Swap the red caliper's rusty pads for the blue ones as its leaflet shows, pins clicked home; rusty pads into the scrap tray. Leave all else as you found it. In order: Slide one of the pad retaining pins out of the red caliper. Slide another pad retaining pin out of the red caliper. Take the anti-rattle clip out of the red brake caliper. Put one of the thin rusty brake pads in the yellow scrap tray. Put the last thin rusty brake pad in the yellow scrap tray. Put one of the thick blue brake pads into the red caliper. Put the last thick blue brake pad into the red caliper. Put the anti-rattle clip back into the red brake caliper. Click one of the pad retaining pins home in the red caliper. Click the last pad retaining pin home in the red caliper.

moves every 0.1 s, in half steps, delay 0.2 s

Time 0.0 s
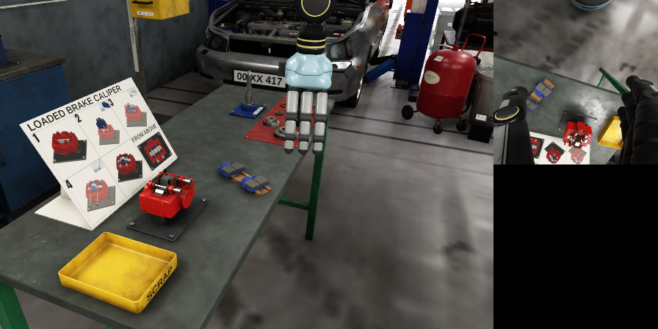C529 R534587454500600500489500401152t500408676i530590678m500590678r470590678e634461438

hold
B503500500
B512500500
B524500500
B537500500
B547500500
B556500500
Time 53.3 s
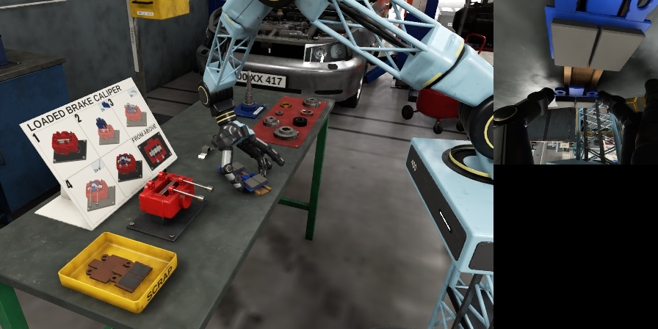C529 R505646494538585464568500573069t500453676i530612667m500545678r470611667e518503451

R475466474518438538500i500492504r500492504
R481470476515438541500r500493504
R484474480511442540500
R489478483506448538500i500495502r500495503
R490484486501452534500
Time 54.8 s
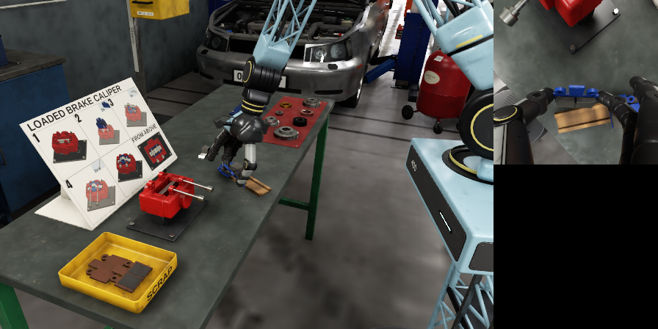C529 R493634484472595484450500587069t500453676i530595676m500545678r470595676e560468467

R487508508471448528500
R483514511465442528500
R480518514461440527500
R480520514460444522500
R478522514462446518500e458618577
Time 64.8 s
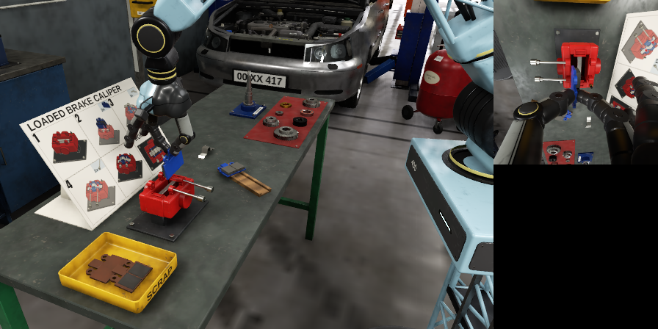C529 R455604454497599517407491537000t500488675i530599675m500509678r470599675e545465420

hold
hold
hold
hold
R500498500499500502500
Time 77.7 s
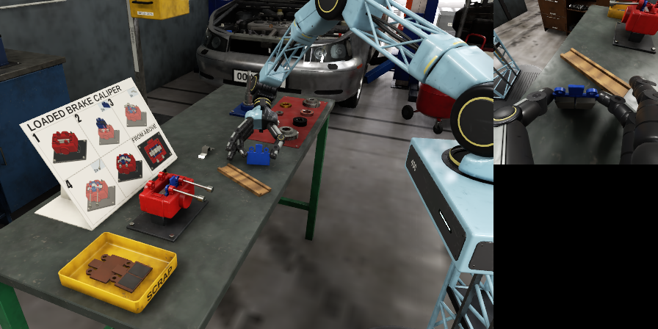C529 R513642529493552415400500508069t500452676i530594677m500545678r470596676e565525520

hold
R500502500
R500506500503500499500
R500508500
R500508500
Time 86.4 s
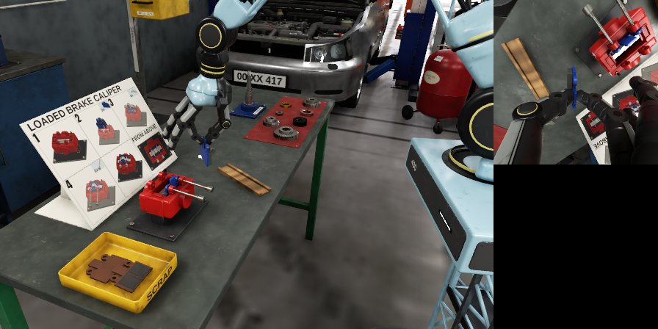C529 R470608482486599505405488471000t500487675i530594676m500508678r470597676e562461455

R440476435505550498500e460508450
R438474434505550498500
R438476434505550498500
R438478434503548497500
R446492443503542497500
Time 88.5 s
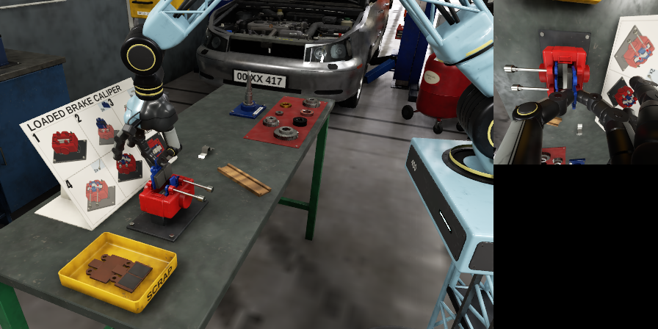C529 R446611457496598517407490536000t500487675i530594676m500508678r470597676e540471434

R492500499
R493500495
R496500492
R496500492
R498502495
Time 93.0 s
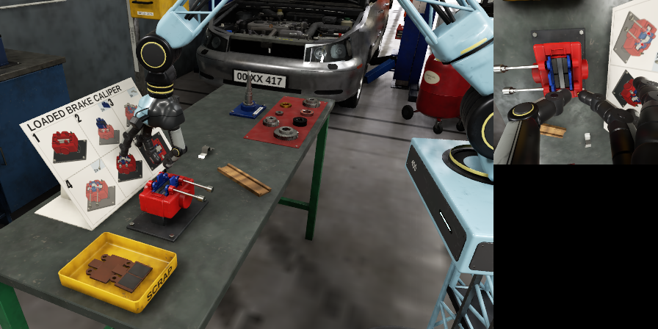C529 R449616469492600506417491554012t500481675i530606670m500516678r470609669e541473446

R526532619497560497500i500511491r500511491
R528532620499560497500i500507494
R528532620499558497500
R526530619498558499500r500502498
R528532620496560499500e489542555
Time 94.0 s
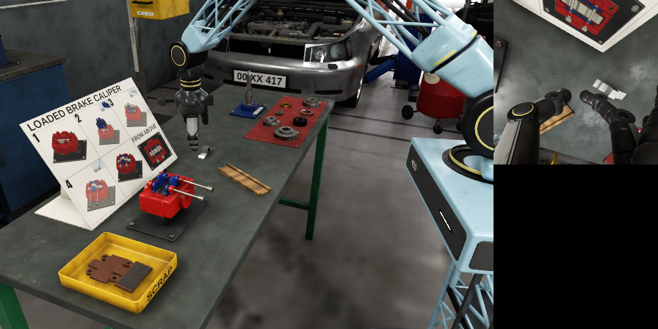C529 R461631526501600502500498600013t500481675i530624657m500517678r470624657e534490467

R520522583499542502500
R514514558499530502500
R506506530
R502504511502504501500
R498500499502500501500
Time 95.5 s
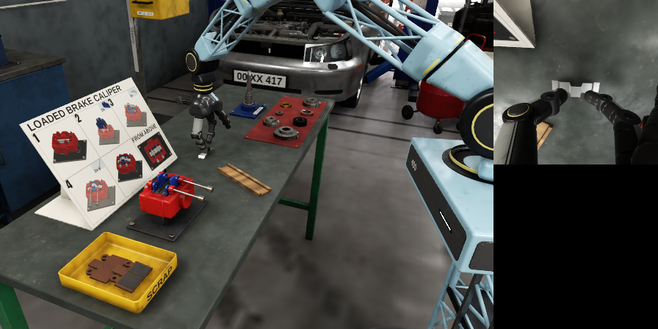C529 R467643547500600500537500593028t500474675i530624657m500525678r470624657e531506480

hold
hold
R501500498500502500500
hold
hold
R500500500
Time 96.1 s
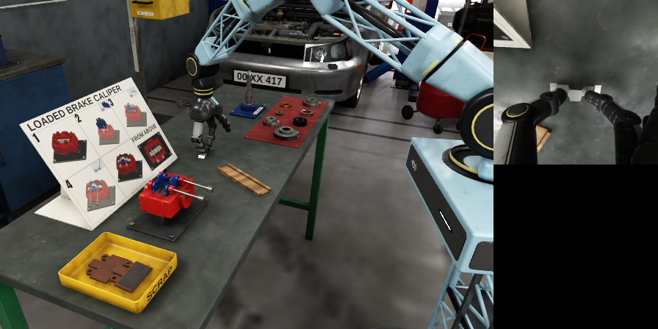C529 R467645547500600500537500593028t500473675i530624657m500525678r470624657e531507480

R500504500
R500508500
R500508500
R500508500
R498508499
hold
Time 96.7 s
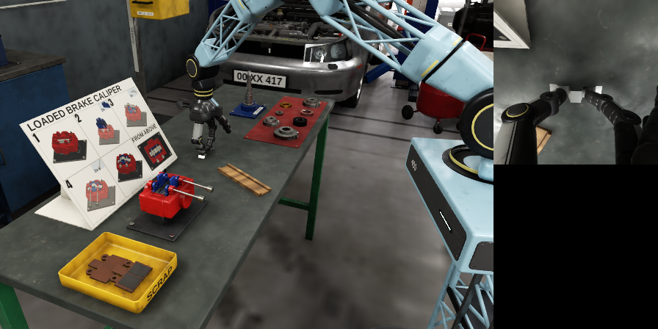C529 R467646547500600500537500593028t500473675i530624657m500525678r470624657e530508481

R500500500t500499501
hold
hold
Rt500499501
hold
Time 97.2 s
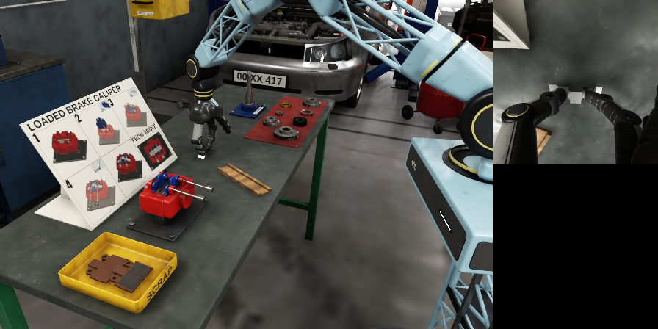C529 R467646547500600500537500593028t500473676i530624657m500525678r470624657e531508481

hold
Rt500503500m500497500
Rt500505500m500496500
Rt500505500m500496500
Rt500505500m500496500
Rt500505500m500501500
Rt500505500m500501500
Rt500505500
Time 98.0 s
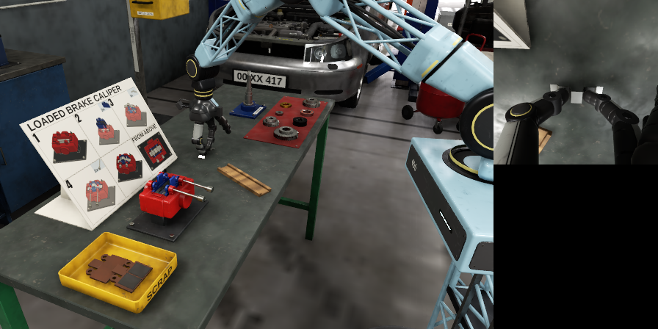C529 R467646547500600500537500593021t500478676i530624657m500522678r470624657e531508481

Rt500503499i500499501m500492498r500499501
Rt500506497i500493506m500485495r500495504
Rt500509496m500480493r500493506
Ri500492506r500492506
R500500500500498500500t500510496i500492506r500492506
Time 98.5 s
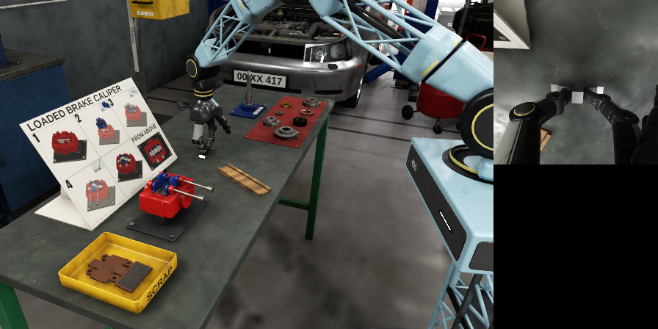C529 R467646547500600500537500593016t500481676i530621660m500521678r470621659e531508481

Ri500492506r500492506
Ri500492505r500492505
R500488500i500492505r500492505
R499468497i500492505r500492505
R497450484502502501500i500492505r500492504
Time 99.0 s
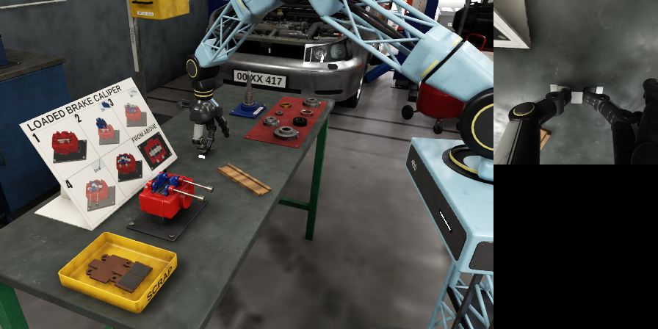C529 R467646547500600500537500593015t500482676i530608669m500520678r470609668e531507481

R493444459i500492504r500492504
R487448428r500493504
R483452405
R480456389i500497501r500496502
R480458383
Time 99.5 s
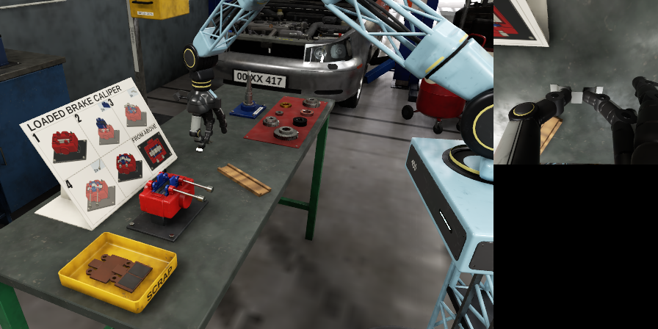C529 R465635538499600501537500593015t500482676i530597675m500520678r470598675e532495470

R480460383
R480460383
R480458383
R480458383
R479458385
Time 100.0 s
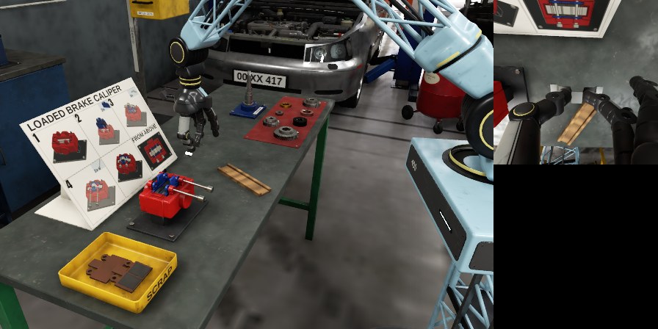C529 R461626511500600501538499593015t500482676i530595676m500520678r470594676e533485455

R479460385
R480458383e516468442
R480458383
R480462387
R481470396
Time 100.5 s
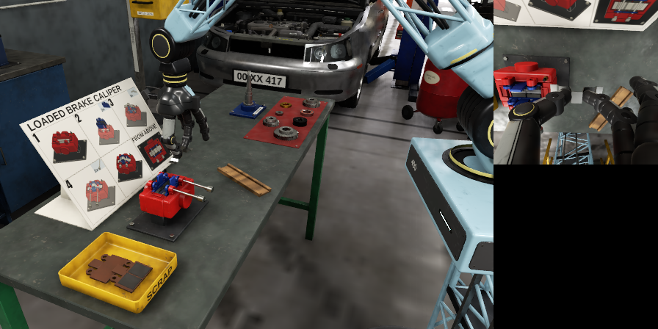C529 R455615482500600501538499593015t500482676i530595676m500520678r470594676e536475437

R486492414
R489518441
R495540466
R496546486
R501544496
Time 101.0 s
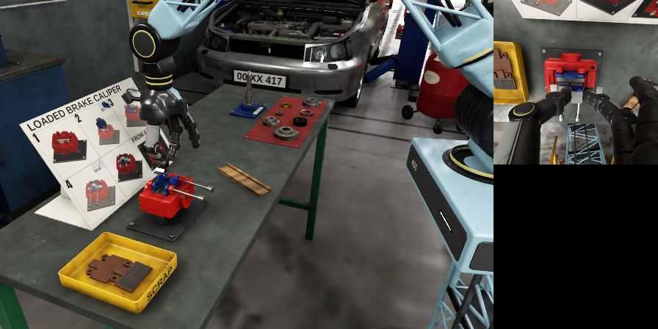C529 R452611458500600501538499593015t500482676i530595676m500520678r470594676e538472425

R500540500
R500530500
hold
hold
hold
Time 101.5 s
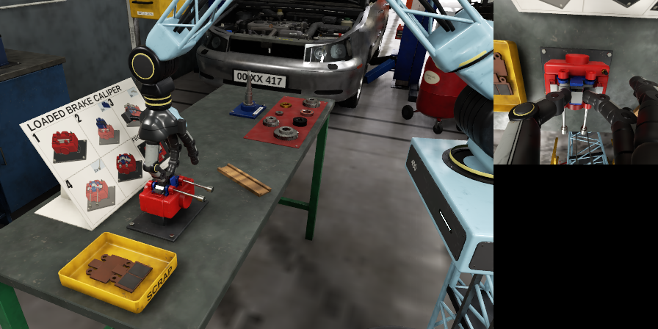C529 R451621456500600500537500593015t500482676i530595676m500520678r470594676e533476425

R500500500
hold
R500502500
R498504499
R498506499
R498506499
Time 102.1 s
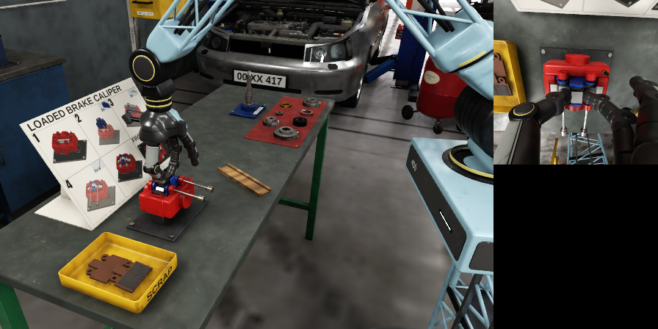C529 R451622456500600500537500593015t500482676i530595676m500520678r470594676e532477425

R500508500
R500508500
R500508500
R500500500
hold
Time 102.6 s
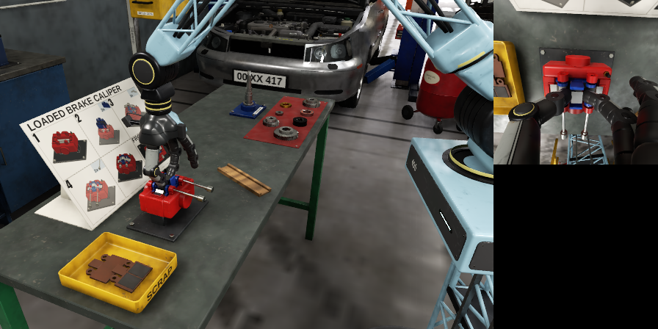C529 R451623456500600500537500593015t500482675i530595676m500520678r470594676e532478426

hold
hold
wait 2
R500500500500498500500t500507498m500487496
Rt500502499m500496499
Rt500499500m500501500
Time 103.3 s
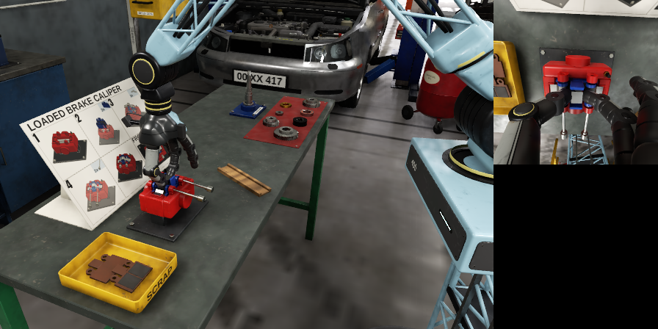C529 R451623456500600500537500593015t500482675i530595676m500520678r470594676e532478426

R500498500
R500482500t500499500m500501500
R503464499
R513456492501500498500t500498500m500501500
R527464482504500495500t500496500i500514493r500514493
R545482467507500487500i500520489m500500499r500517491
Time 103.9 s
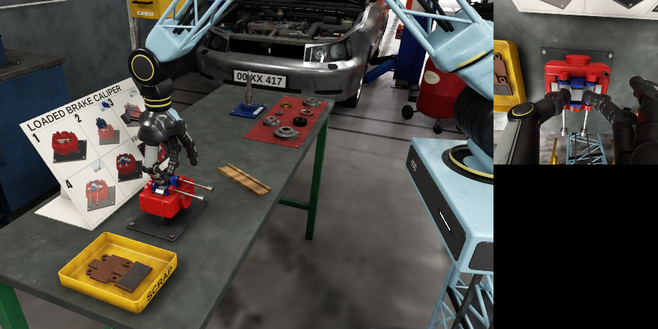C529 R451620456500600500537500593019t500480676i530595676m500522678r470594676e533476425

R563496452510500482500t500497500i500519488m500499500r500517490
R576506446514498479500i500515489r500516489
R579508445515498480500i500511492r500513490
R568516452513498481500i500507494r500509493
R552526461510500484500i500504497m500501500
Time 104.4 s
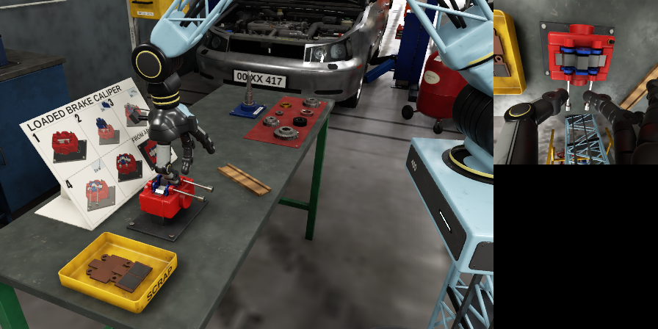C529 R463616448510599507536490593023t500476676i530617663m500522678r470615665e539470415

R533536480506500489500r500502498
R514542490
R505540498r500501499
R500536500r500504496
R500522500r500504496
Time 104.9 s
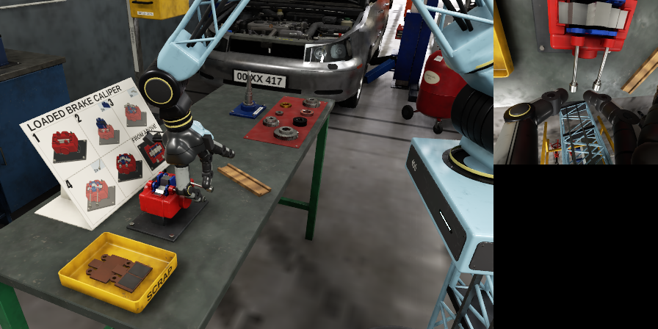C529 R475623440520597514534480592024t500475676i530625657m500523678r470622659e537472406

hold
Rr500504496
Rr500503497
hold
Rt500503500m500496500
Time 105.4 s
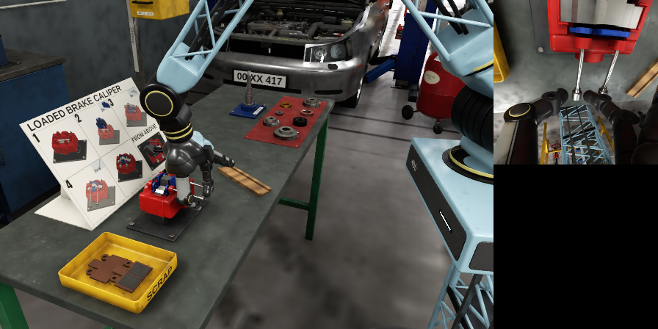C529 R475628440520597514534480592024t500475676i530625657m500523678r470622660e535475406

Rt500505500m500495500
Rt500505500m500495500
Rt500505500m500495500
Rt500505500m500495500
Rt500502500m500499500
Rt500507497i500498501m500487495r500502498
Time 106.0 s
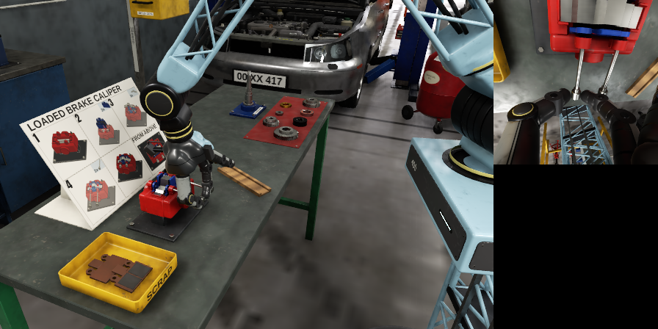C529 R475628440520597514534480592014t500480676i530625657m500518678r470621660e535475406

Rt500515493i500495504m500475488r500499501
Rt500522490i500493506m500466482r500495504
Rt500521490i500492506r500493505
R500496500t500521490i500492506r500492506
R499490502i500492506r500492505
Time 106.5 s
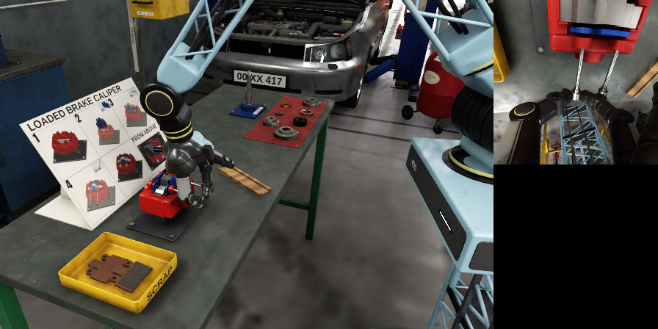C529 R475628440520597514534480592009t500483675i530620661m500515678r470618663e535475406

R494488504496500501500i500492505m500467482r500492505
R489490507488502504500i500492505r500493504
R483496511481504506500i500492505r500493504
R482496515478504509500i500492505r500493504
R480498514480504510500i500492504r500494503
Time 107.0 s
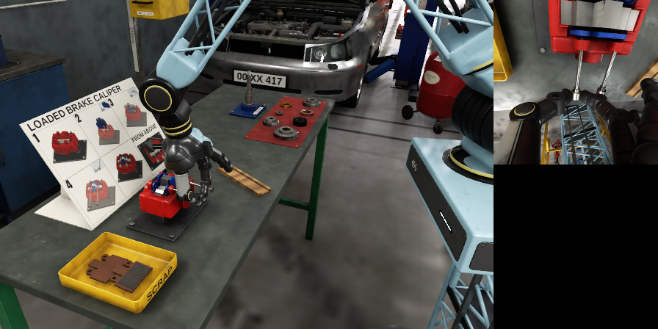C529 R474626440519598511534483592009t500483675i530607670m500515678r470606671e536474408

R479498512482502509500
R477500511
R472500513495502502500i500497501r500497501
R473500512
R468498514
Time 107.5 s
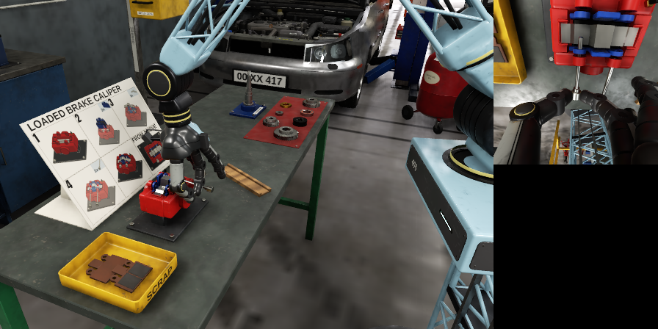C529 R469625443513599496537499593009t500483675i530597675m500515678r470598675e536473420

R468498514
R468498514
R470498513
R468498514
R475498512
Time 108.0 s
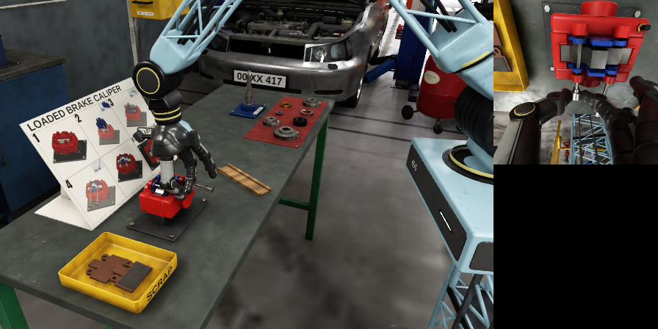C529 R463625445514599494537500593009t500483675i530595676m500515678r470595676e532477422

hold
R490498505
R492498504
R495498502
hold
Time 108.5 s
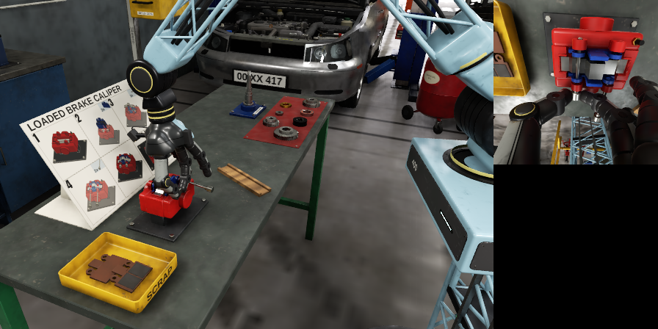C529 R460625446514599494537500593009t500483675i530595676m500515678r470595676e531479423

hold
R500500500500500500500
hold
hold
hold
R500500500
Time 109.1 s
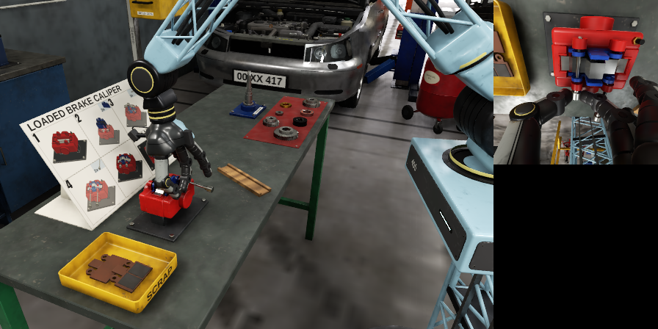C529 R461625446514599494537500593009t500483675i530595676m500515678r470595676e531478423

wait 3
Rt500520491m500468484r500499500
R497498501t500510496m500484493
R494498504t500499500m500499500r500501500
R494498504501500503500m500501500r500501500
R495496502
R497482501t500499500
R502468501m500500499
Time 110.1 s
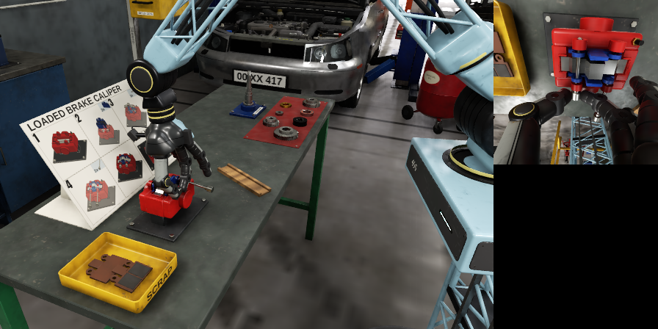C529 R460625446513599495537500593013t500481675i530595676m500518678r470595676e531478423

R522466504t500497499m500502499
R540476508t500497500i500512494m500503500r500512494
R560490517t500497500i500520489r500518490
R571496521t500498501i500520488r500518489
R574502520i500516489r500515490
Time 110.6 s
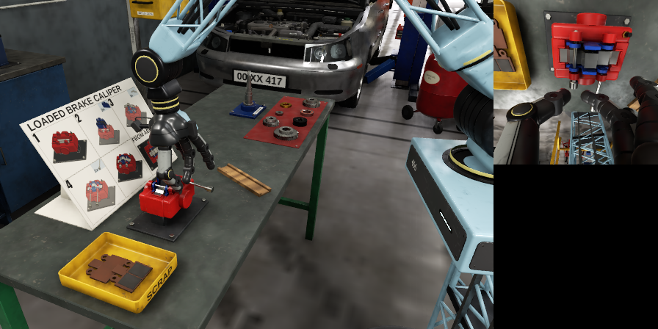C529 R465619447512599495537500593017t500479675i530602673m500519678r470602673e538472423

R562508516i500511492m500501500r500512491
R539522509t500499500i500507494r500508493
R520534505r500504496
R506538502i500503497r500503497
R502532501
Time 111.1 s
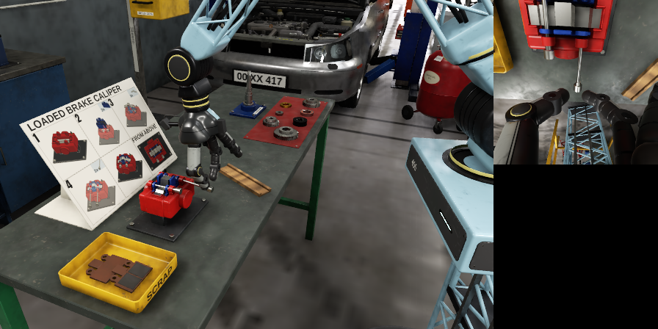C529 R479621451512599495537500593020t500477676i530622659m500521678r470622659e543467424

R500518500
Ri500504496
Rr500505496
hold
Rr500502498
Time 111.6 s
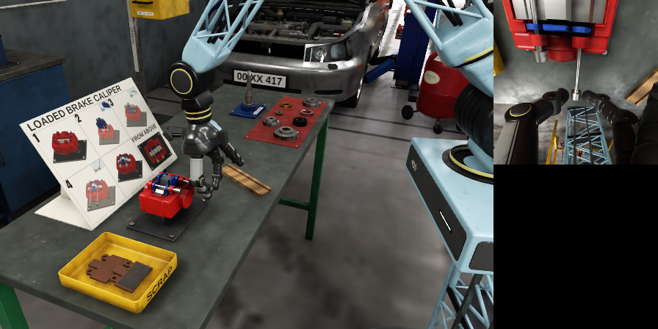C529 R480627451513599495537500593021t500477676i530622659m500521678r470622660e539470425

Rt500503500i500503497m500497500
Rt500505500m500496500
Ri500503497m500496500
Rt500505500m500496500
Rt500502500m500501500
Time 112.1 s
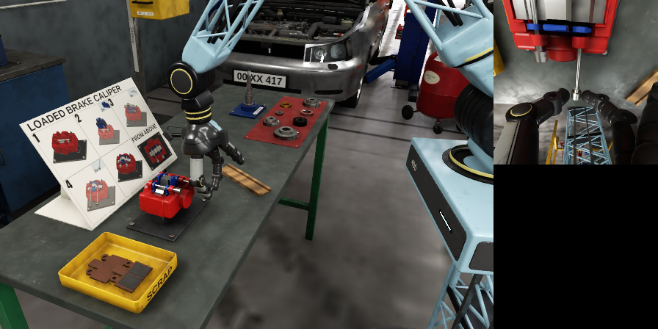C529 R480627451513599495537500593017t500479676i530621660m500519678r470625657e539470425

Rt500507497i500502498m500488495r500497503
Rt500515493i500499501m500475488r500493506
Rt500521490i500495504m500467483r500493506
R500498500i500493506r500492506
R500492500i500492506r500492506
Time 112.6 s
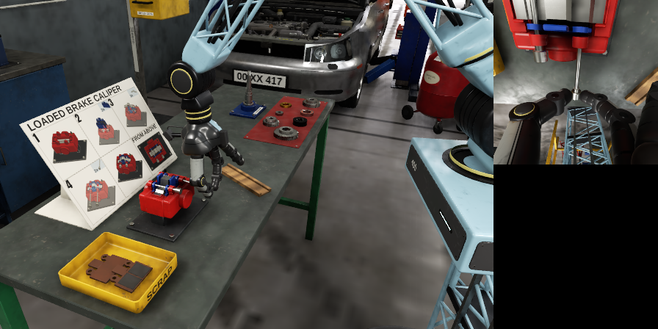C529 R480627451513599495537500593010t500483675i530620661m500516677r470622659e539470425

R495488502i500493505m500468484r500492506
R487490506r500492505
R482494509i500499500r500492505
R480498508i500501499r500492505
R478498507r500492504
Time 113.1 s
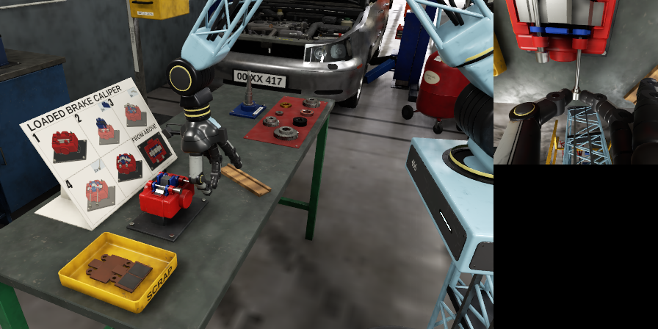C529 R479626452513599495537500593009t500483675i530607671m500515677r470610669e540470425

R478500509
R475498510
R473498512r500495502
R473498512500500500500
R468498512
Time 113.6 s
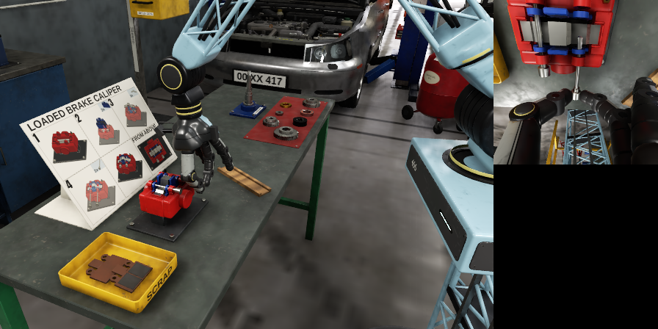C529 R474626454513599495537500593009t500483675i530603673m500515677r470599674e537473426

R466498513
R468498512
R468498512
R468498512
R473496510
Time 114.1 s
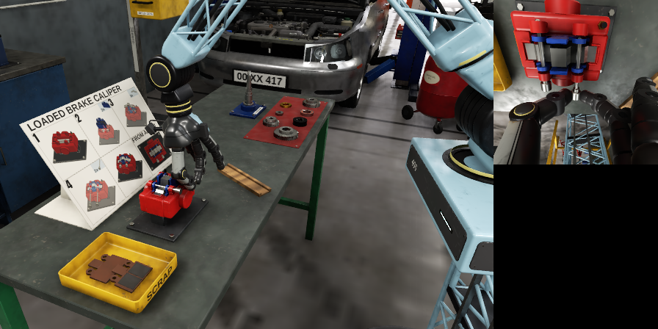C529 R468625456514599495537500593009t500483675i530603673m500515677r470595676e534476427

hold
R490498505
R492498504
R495498502
hold
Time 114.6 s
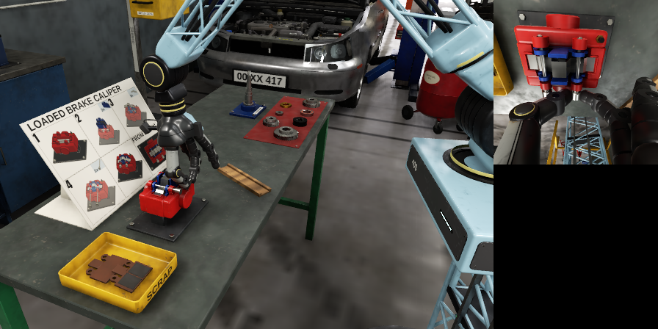C529 R465625457514599494537500593009t500483675i530603673m500515677r470595676e532478428

hold
R500500500500500500500
hold
hold
hold
R500500500
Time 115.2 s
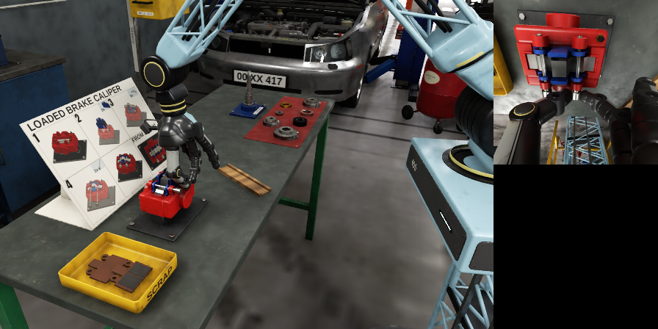C529 R465626457514599494537500593009t500483675i530603673m500515677r470595676e532477427

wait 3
Ri500506496m500470484
R496498501t500509496i500502499m500485494
R493498502t500499500i500500501m500499500
R492498504501500503500m500501500
R495496502
R495480502t500499500
